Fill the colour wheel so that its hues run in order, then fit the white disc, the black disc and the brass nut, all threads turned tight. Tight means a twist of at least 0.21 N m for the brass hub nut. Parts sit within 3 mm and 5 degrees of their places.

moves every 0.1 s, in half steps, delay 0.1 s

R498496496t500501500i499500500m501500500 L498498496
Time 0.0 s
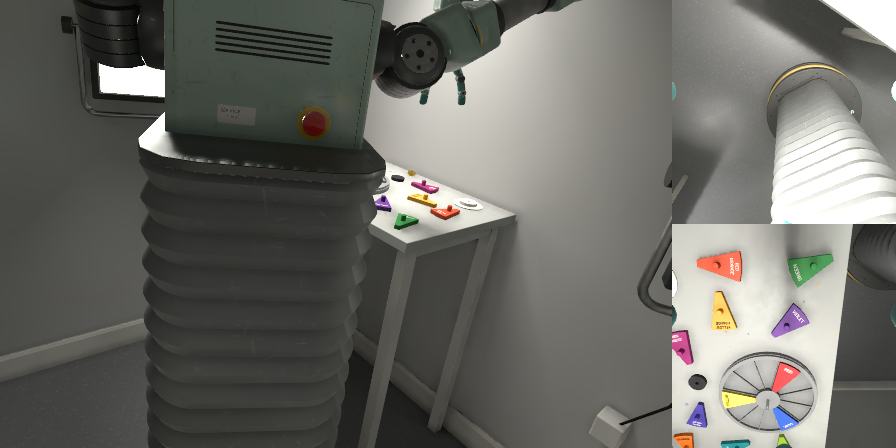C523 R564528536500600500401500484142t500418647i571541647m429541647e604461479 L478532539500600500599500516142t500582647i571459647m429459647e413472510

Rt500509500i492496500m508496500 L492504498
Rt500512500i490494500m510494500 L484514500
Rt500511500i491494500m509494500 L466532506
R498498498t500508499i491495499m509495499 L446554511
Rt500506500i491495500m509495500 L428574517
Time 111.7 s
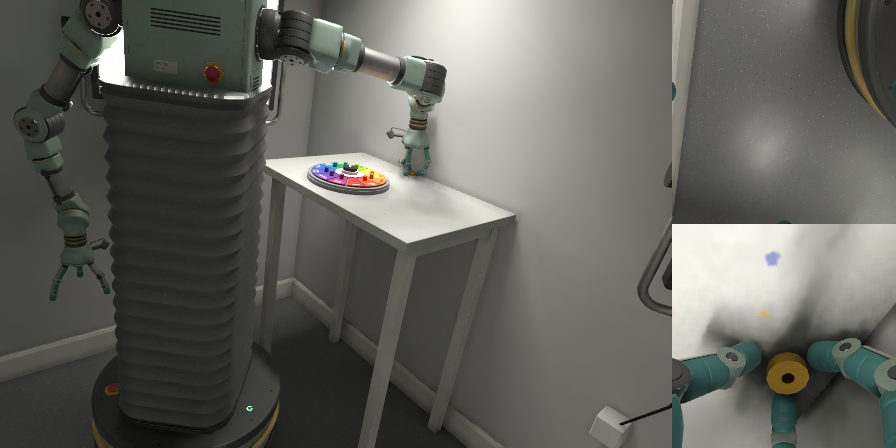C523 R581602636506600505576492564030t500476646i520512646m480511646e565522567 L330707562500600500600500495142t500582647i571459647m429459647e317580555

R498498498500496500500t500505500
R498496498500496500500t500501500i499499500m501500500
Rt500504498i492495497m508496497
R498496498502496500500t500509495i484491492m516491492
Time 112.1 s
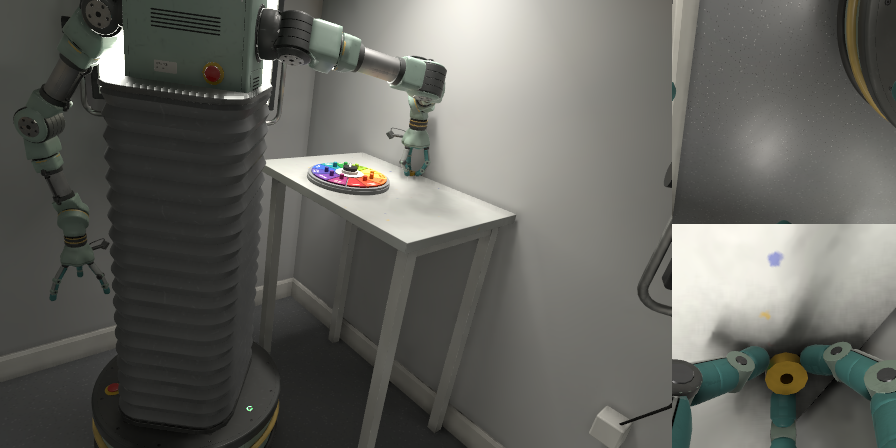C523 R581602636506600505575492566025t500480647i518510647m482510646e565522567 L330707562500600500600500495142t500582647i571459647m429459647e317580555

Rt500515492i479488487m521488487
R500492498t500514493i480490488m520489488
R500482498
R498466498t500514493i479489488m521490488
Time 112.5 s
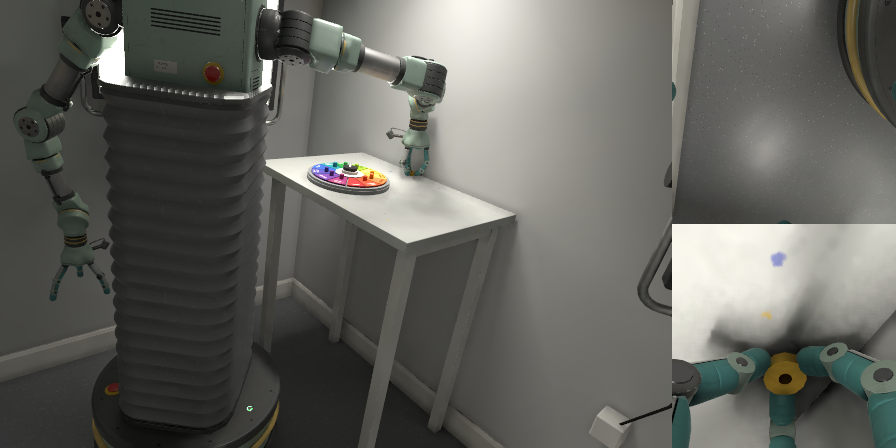C523 R581602636506600506574492567021t500481645i516509646m484508645e566522566 L330707562500600500600500495142t500582647i571459647m429459647e317580555

R496440496t500515492i479488487m522489487
R490416492500502500500
R466406476
R439418457500500500500i478488487
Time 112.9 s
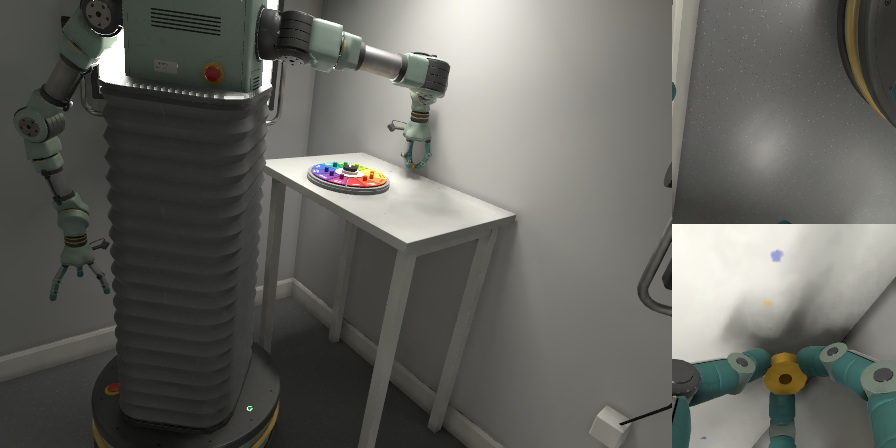C523 R581592636506600506574491566020t500482645i516508646m484508645e567517563 L330707562500600500600500495142t500582647i571459647m429459647e317580555

R413446437498488500500
R401472427498474500500
R393490423500456500500
R391498423500444500500
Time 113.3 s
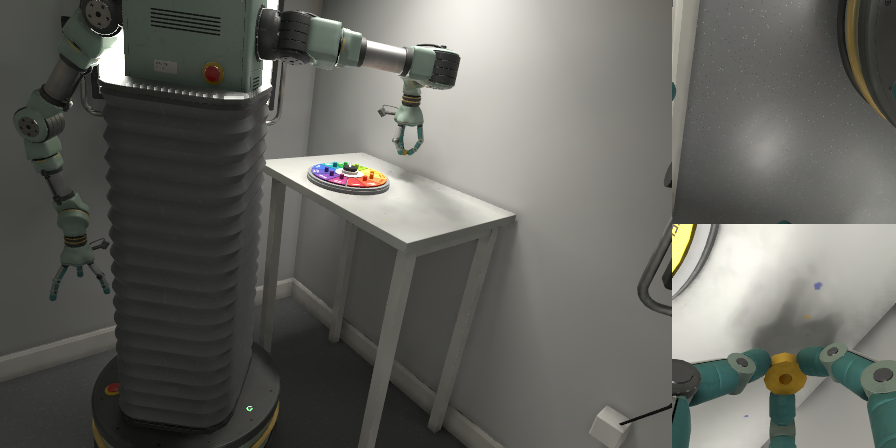C523 R564583624506600507565491575020t500482645i516508646m484508645e570512551 L330707562500600500600500495142t500582647i571459647m429459647e317580555

R391498423500436500500
R391498423500434500500
R391498423500432502500i478488486m523489486
R393498423498434502500
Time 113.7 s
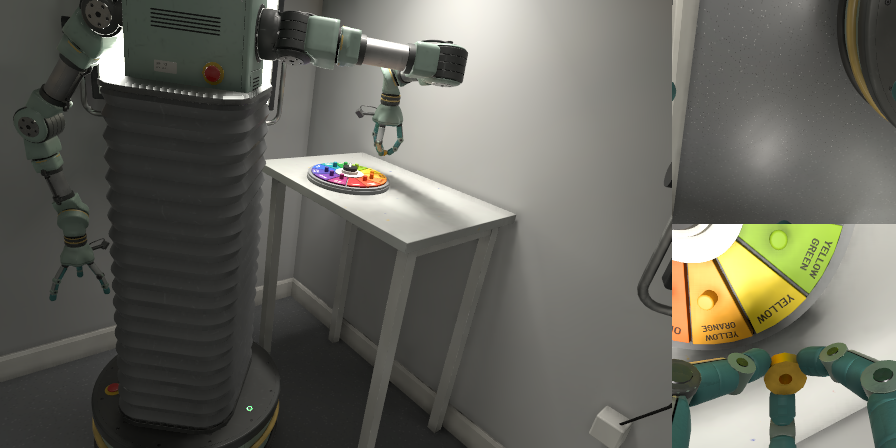C523 R547583612504600509536490593020t500482645i516508646m484508645e571509543 L330707562500600500600500495142t500582647i571459647m429459647e317580555

R399500427498436502500
R409502435498444500500
R433508453500460500500
R458512471500478500500
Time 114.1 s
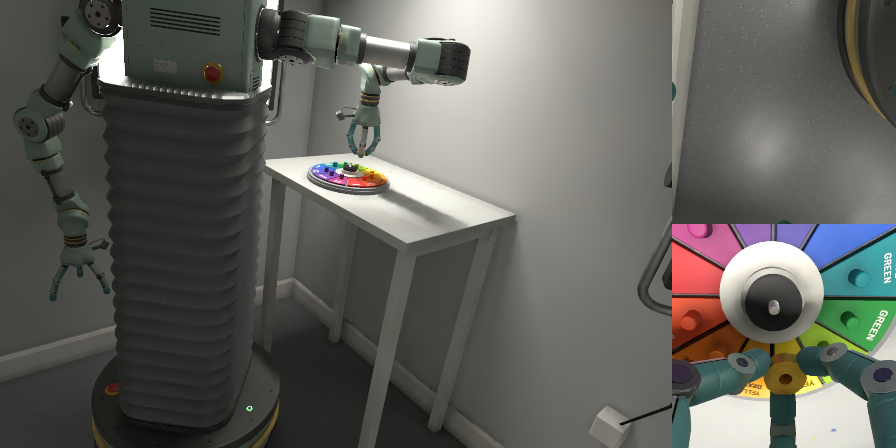C523 R530583600500600509499491600020t500482645i516508646m484508645e571509541 L330707562500600500600500495142t500582647i571459647m429459647e317580555

R480510486500490502500
hold
hold
R500498498
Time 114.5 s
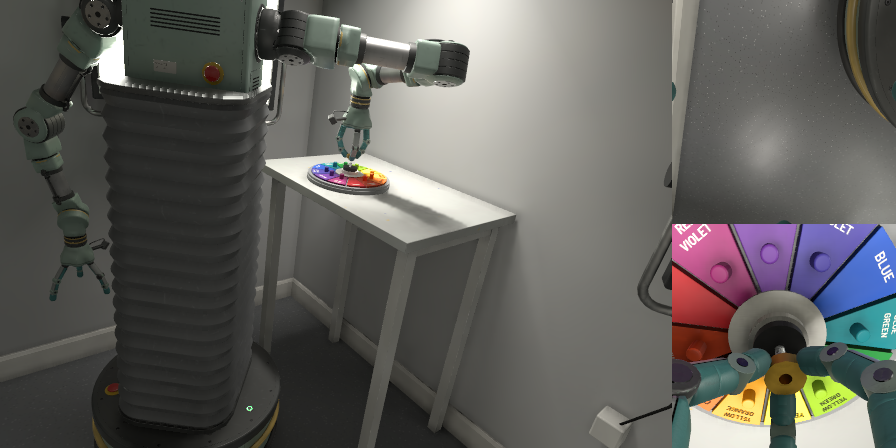C523 R526585598499600509492491599020t500482645i516508646m484508645e571509541 L330707562500600500600500495142t500582647i571459647m429459647e317580555

hold
R500498498
R502500498
R502504496
R502508496
R500510498i477489486
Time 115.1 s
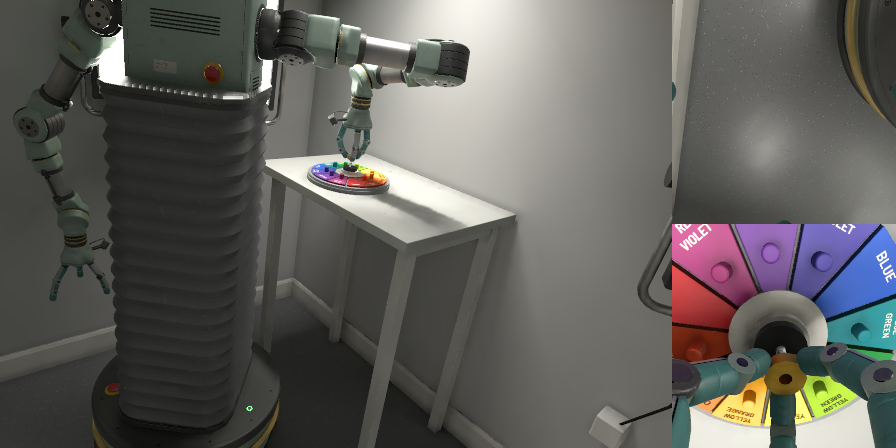C523 R526586598499600509492491599020t500482645i516508646m484508645e571509541 L330707562500600500600500495142t500582647i571459647m429459647e317580555

R500510498
R498510498
R500510498
R498510500
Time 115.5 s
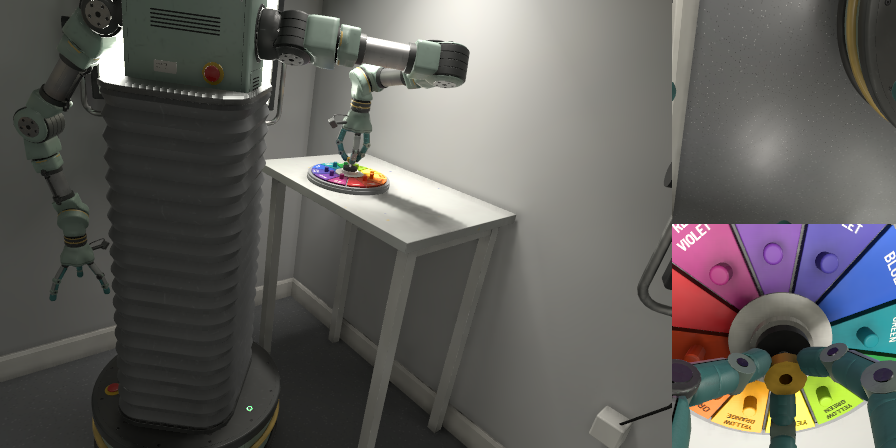C523 R526588598499600509492491599020t500482645i516509646m484508645e571510542 L330707562500600500600500495142t500582647i571459647m429459647e317580555

R500512498
R500512498
R500498498
Rt500515493i476487485m524489486
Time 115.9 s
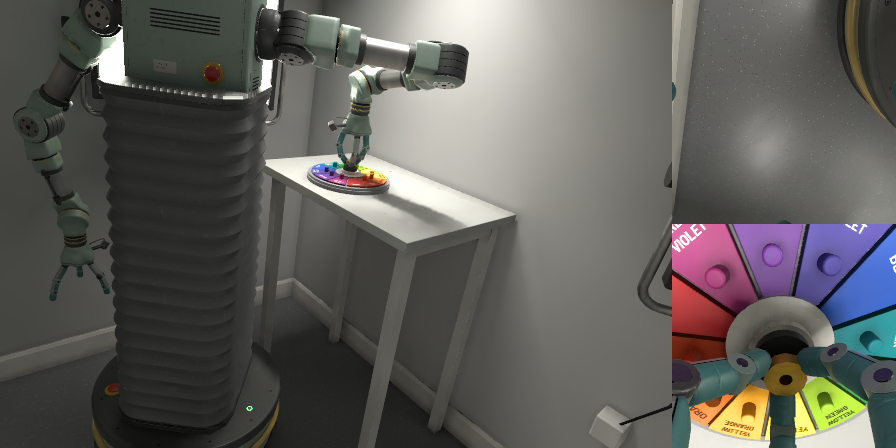C523 R526590598499600509492491599020t500482645i516509645m484508645e571510542 L330707562500600500600500495142t500582647i571459647m429459647e317580555

hold
hold
hold
hold
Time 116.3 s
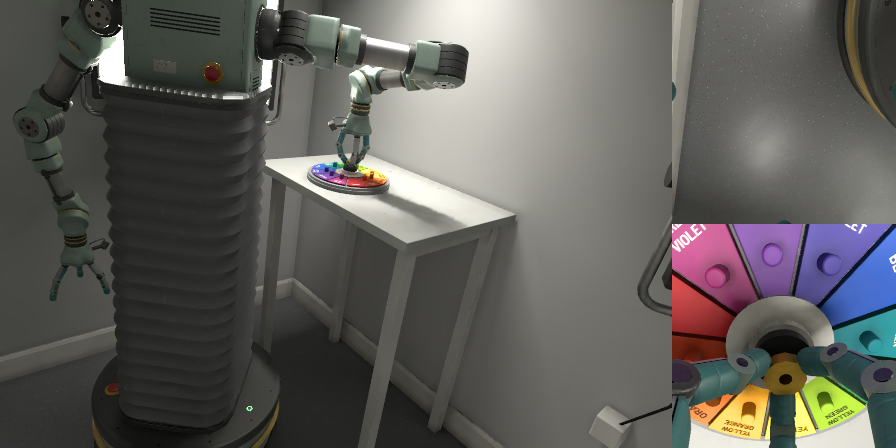C523 R526590598499600509492491599020t500482645i516509646m484508645e571510542 L330707562500600500600500495142t500582647i571459647m429459647e317580555

R500498498500504500500
R500498498500518500500
R500498498500536498500
R498498498500560498500
R498498498502582500500t500515493i475490485m523488486
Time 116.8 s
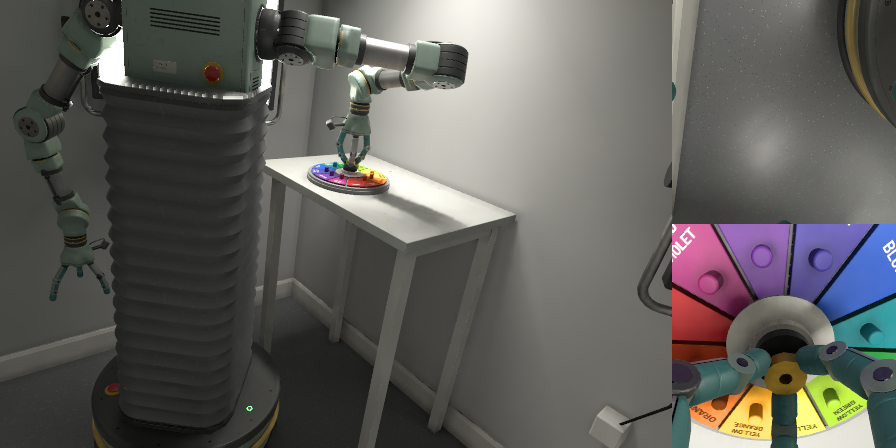C523 R526590598501600509510491599020t500482645i517506645m485510645e571511543 L330707562500600500600500495142t500582647i571459647m429459647e317580555

R498498498502604500500t500512495i477493488m519488489
R498498500502620500500t500508497i481497492m514489492
R498498500500630500500
R498498500500634500500i481498492m514489492
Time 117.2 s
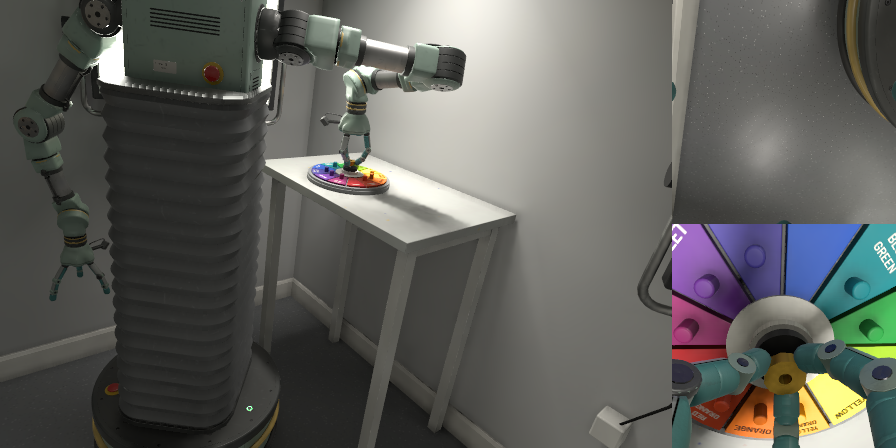C523 R526590598506600507571491570021t500482645i517506646m485510646e571513546 L330707562500600500600500495142t500582647i571459647m429459647e317580555

R498500500500634500500t500508496i482498492m514490492
R500500500502634500500m514490492
R500500500502634500500
R500498500502634500500t500509496i481496491m517488490
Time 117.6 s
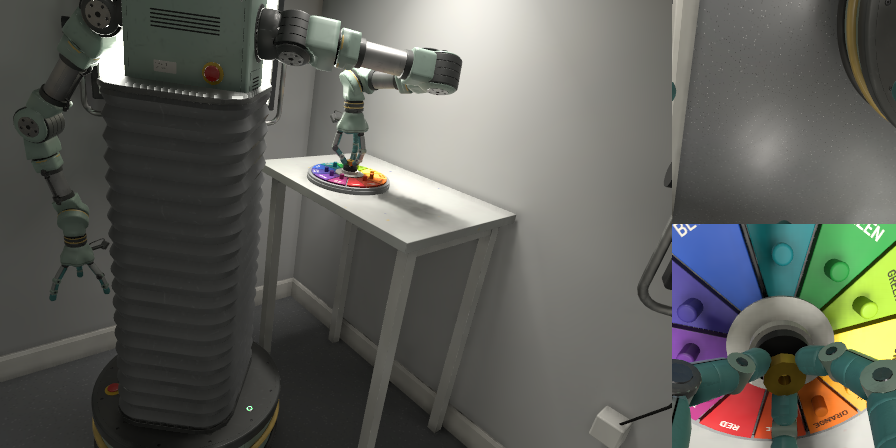C523 R526590598509600500599491486021t500481645i516507645m484509646e570516550 L330707562500600500600500495142t500582647i571459647m429459647e317580555

R500498500500632500500t500512495i478495489m520487488
R500498500500632500500t500513494i476494487m521486486
R502498500500632500500i477494487
R502498500502634500500m521487487e498500502
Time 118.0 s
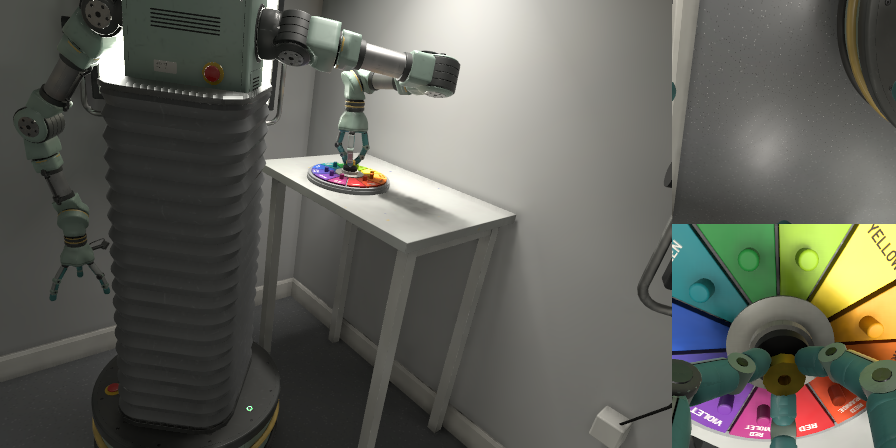C523 R526590598506600494566491426020t500482645i516508645m483509646e570518552 L330707562500600500600500495142t500582647i571459647m429459647e317580555

R502498500502634500500i478494488
R502498500502634500500
R502498498500634500500
R502498498500632500500
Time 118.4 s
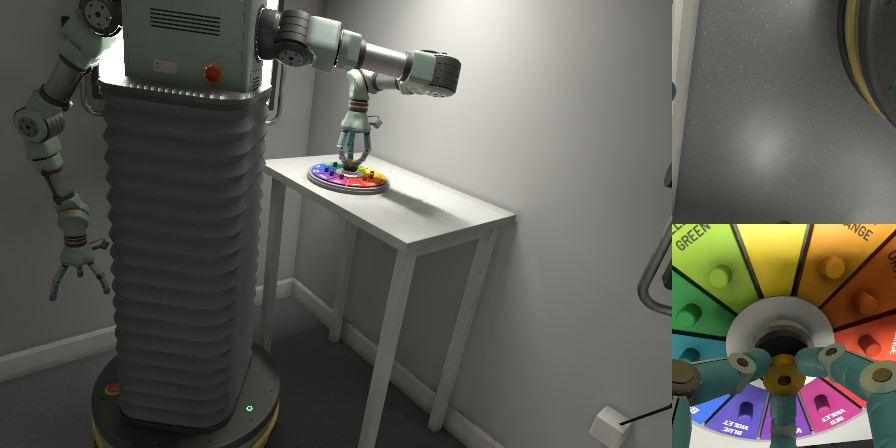C523 R526590598500600491491491401020t500482645i516508645m483509646e570517550 L330707562500600500600500495142t500582647i571459647m429459647e317580555

R502498498500632500500
R502498498500632498500
R502498498500634498500t500511495i478495489m520486487
R500498498500634500500
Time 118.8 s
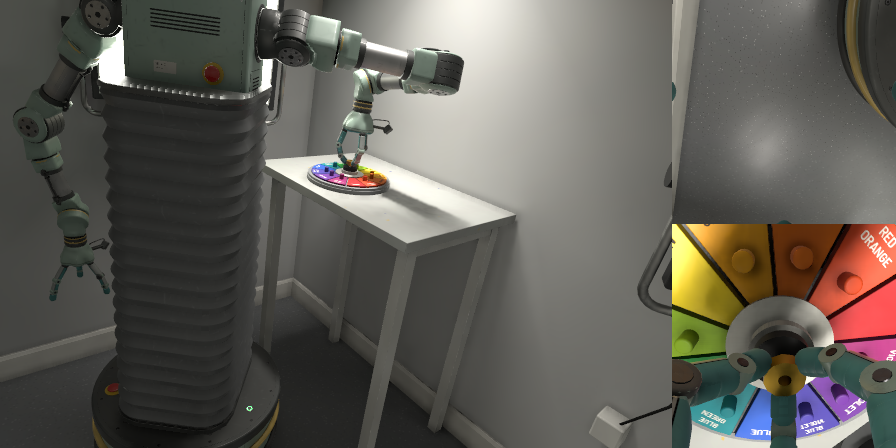C523 R527590598494600494422491438020t500482645i515508645m483509646e571515547 L330707562500600500600500495142t500582647i571459647m429459647e317580555

R500498498502634500500
R500498498502634500500
R500498498502634500500
R500498498500634500500
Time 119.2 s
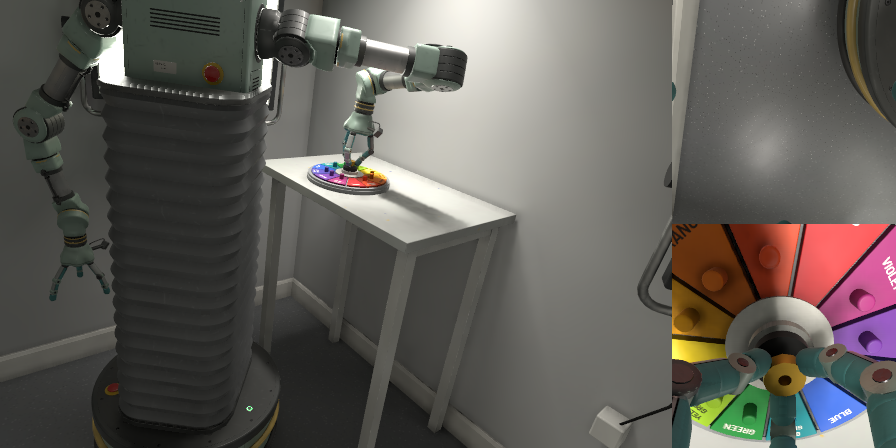C523 R526590598491600501401491514020t500482645i515509645m483509646e571512543 L330707562500600500600500495142t500582647i571459647m429459647e317580555

R500498498500632500500
R500498498500626500500
R500498498502588500500
R502498500502546500500
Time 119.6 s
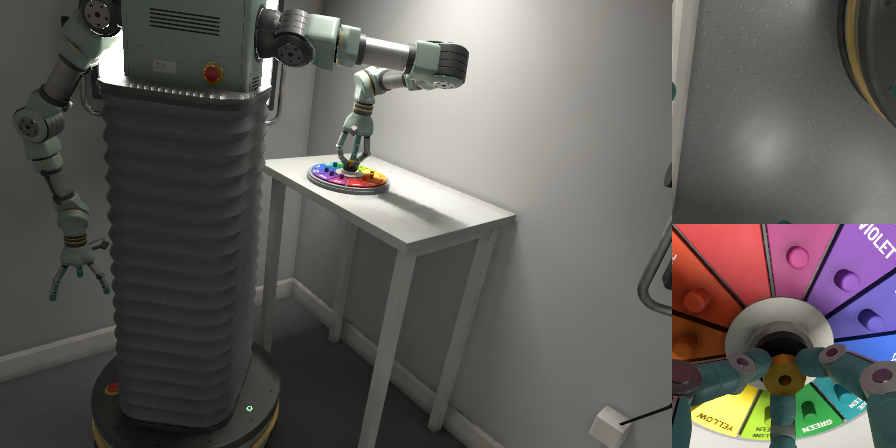C523 R526590598494600506436491577020t500482645i515508645m483509646e571510541 L330707562500600500600500495142t500582647i571459647m429459647e317580555

R502498500
hold
hold
R500498498500500500500
hold
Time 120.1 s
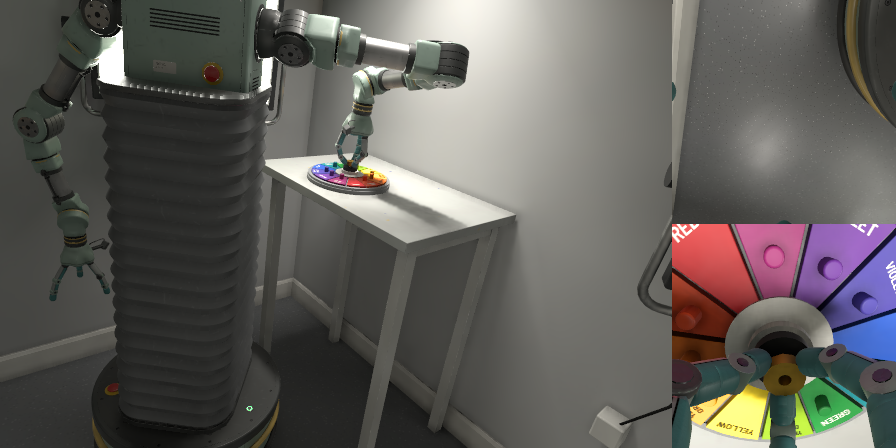C523 R526590598494600507442491581020t500482645i515508645m483509646e571510541 L330707562500600500600500495142t500582647i571459647m429459647e317580555

hold
hold
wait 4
Rt500510496i480494490m520488488
R502498498500496500500t500505498i490498496m510494495
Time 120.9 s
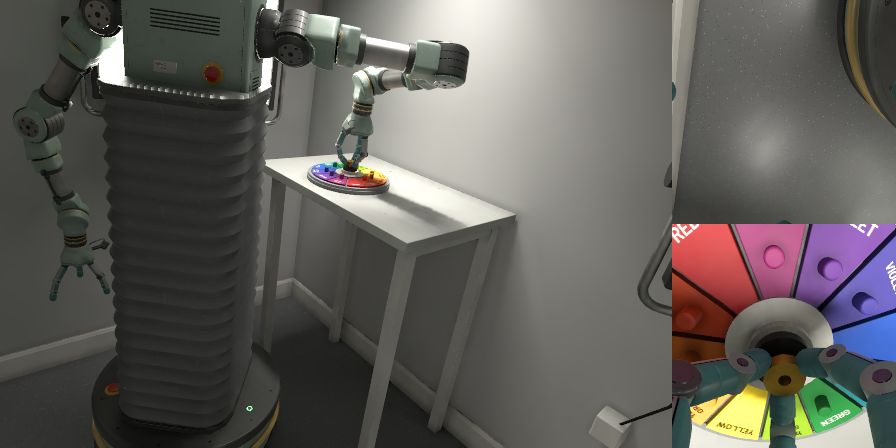C523 R526590598494600507441491581020t500482645i515509645m483509646e571510541 L330707562500600500600500495142t500582647i571459647m429459647e317580555

R502498500500492500500t500499500i500500501m500500501
R502498500500482500500t500498500i501501500m499501500
R502500500500472500500t500497500i502501500m498501500
R502500500500452500500t500497500i502502499m497502499
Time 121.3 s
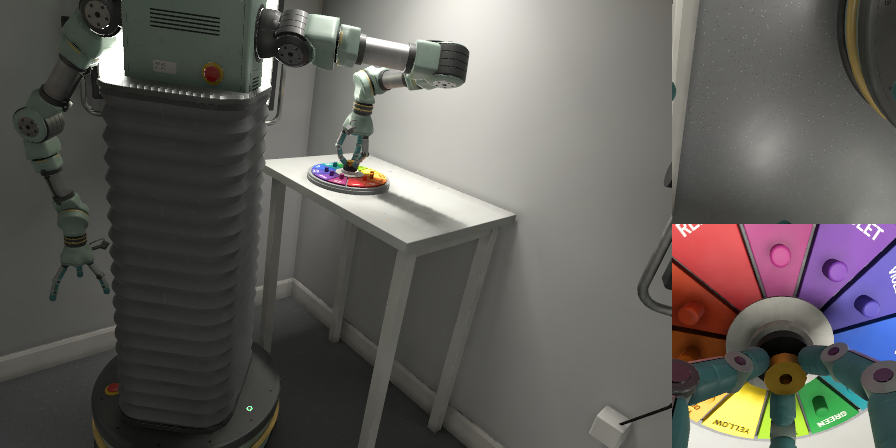C523 R526590598494600506434491575025t500479646i518510646m481510646e571510541 L330707562500600500600500495142t500582647i571459647m429459647e317580555

R500500498500432498500i502501499
R500498498500408498500
R498498498498390496500
R498496500498378496500
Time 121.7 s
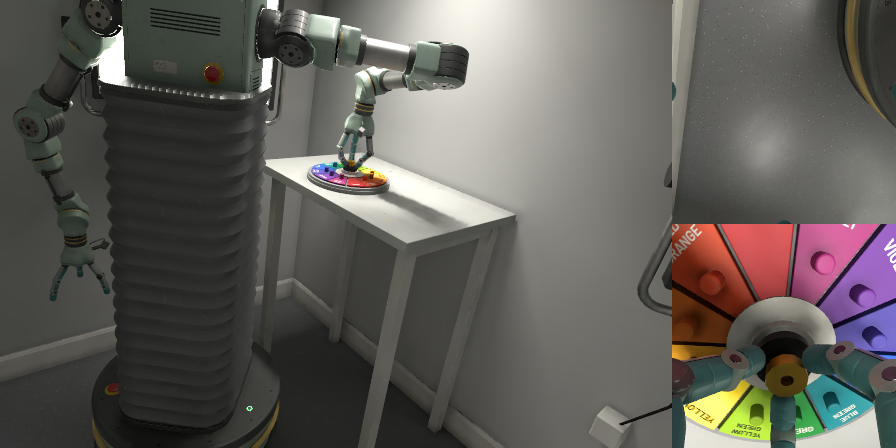C523 R527590598493600503406492534030t500477646i520511646m479511646e571511542 L330707562500600500600500495142t500582647i571459647m429459647e317580555

R496496500500374494500i501501500m499500500
R498496500502372494500t500498501i502501501m499501501
R498496500502372494500i502502501
R498498498502372496500t500497501
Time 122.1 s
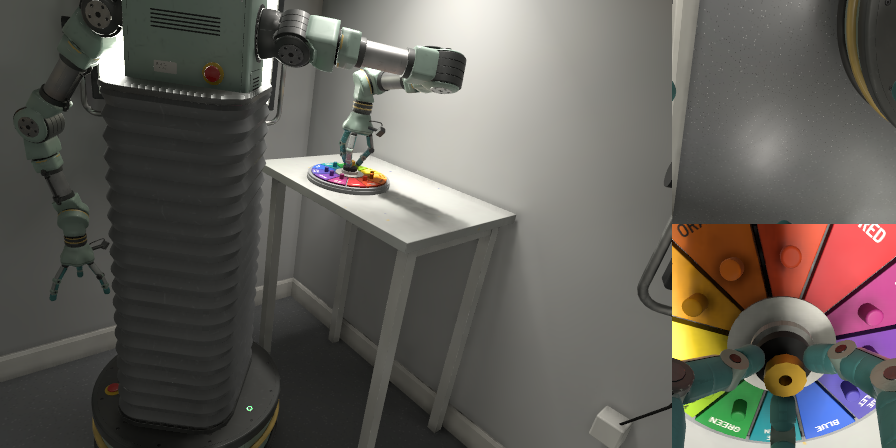C523 R527590598496600498409496459033t500476646i521512646m478512646e571514545 L330707562500600500600500495142t500582647i571459647m429459647e317580555

R498498498502372496500
R498498498504372498500m500501500
R498498498504372498500i501500500
R498498498504372498500
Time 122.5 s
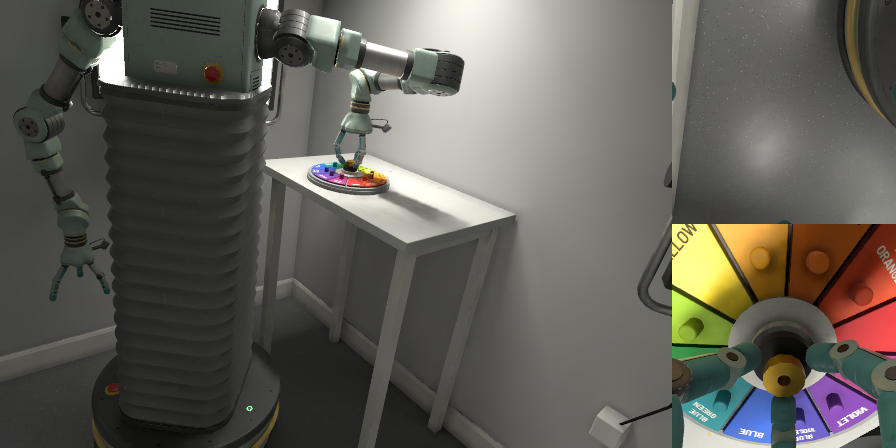C523 R526590598500600498473498404035t500474647i522513646m478513647e570516546 L330707562500600500600500495142t500582647i571459647m429459647e317580555

R498496498504372500500
R498496498504372500500
R500496498502374500500
R500498498500374500500
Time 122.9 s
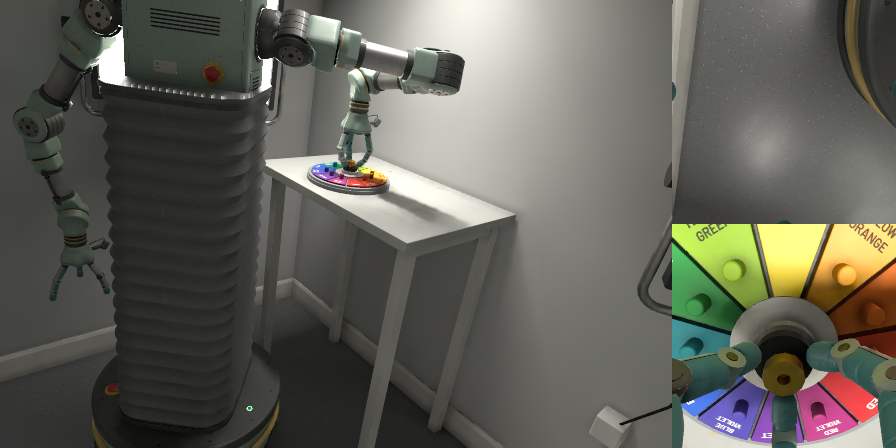C523 R526590598500600500549500413035t500474647i522513646m478513647e571515546 L330707562500600500600500495142t500582647i571459647m429459647e317580555

R500498498500374500500
R498498498500372500500
R498498498500372500500
R500498498500372500500
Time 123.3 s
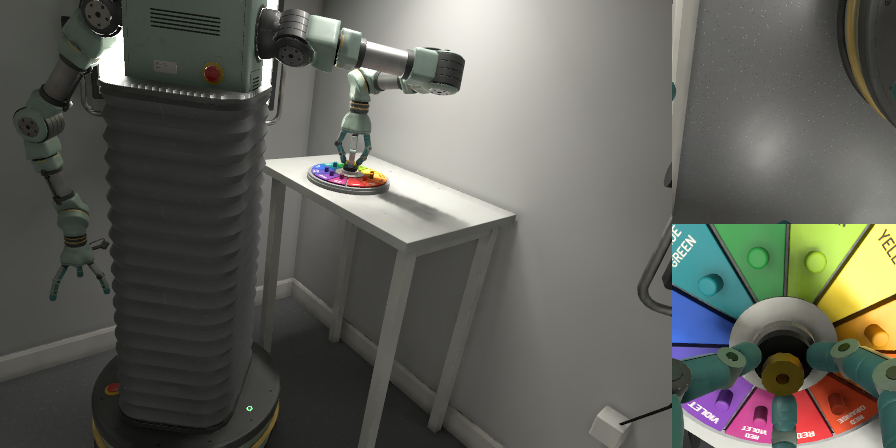C523 R526590598500600500593500463035t500474647i522513646m478513647e571515546 L330707562500600500600500495142t500582647i571459647m429459647e317580555

R500498498500372500500
R500498498500372500500
R500496498500372500500
R498496498500374500500
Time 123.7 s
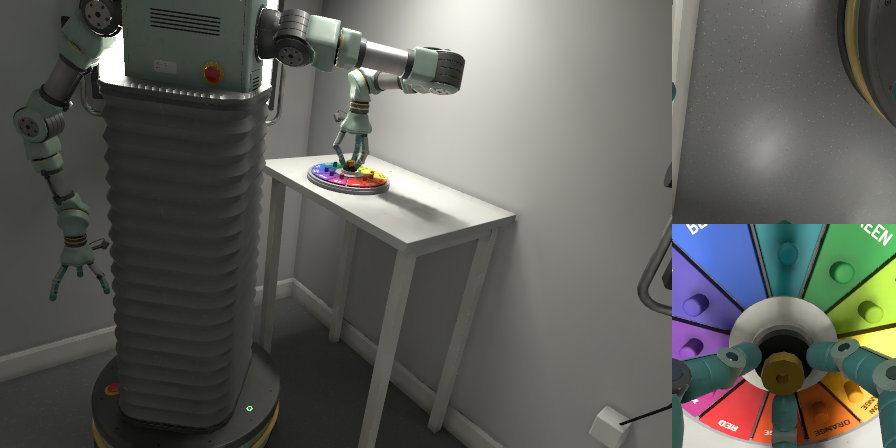C523 R526590598500600500592500539035t500474647i522513646m478513647e571515546 L330707562500600500600500495142t500582647i571459647m429459647e317580555

R500496498500374498500
R498498498500372498500
R500498498500372498500
R498498498498372500500
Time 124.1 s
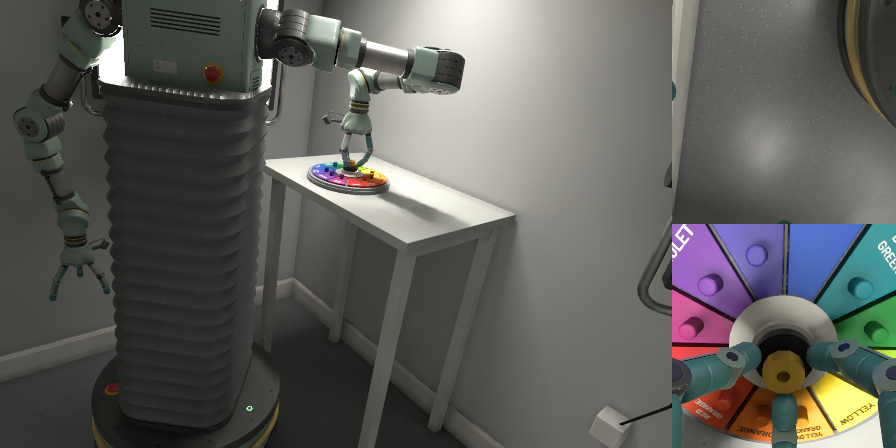C523 R526590598501600500539499592035t500474647i522513646m478513647e571514546 L330707562500600500600500495142t500582647i571459647m429459647e317580555

R500498498498380500500
R498498498500416500500
R500498500500458500500
hold
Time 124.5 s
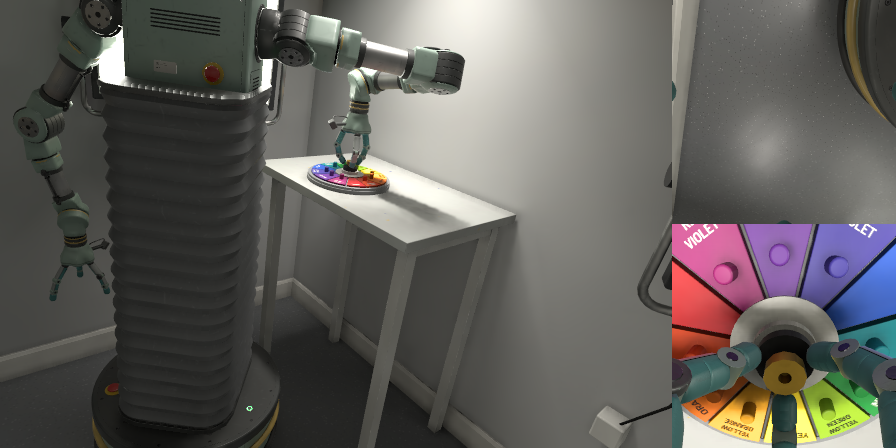C523 R526590598500600500484500599035t500474647i522513646m478513647e571514546 L330707562500600500600500495142t500582647i571459647m429459647e317580555

R500496498500498500500
hold
hold
R498498498500504500500t500504500i497498500m504498500
R498498498500508500500t500505500i496498500m504497500
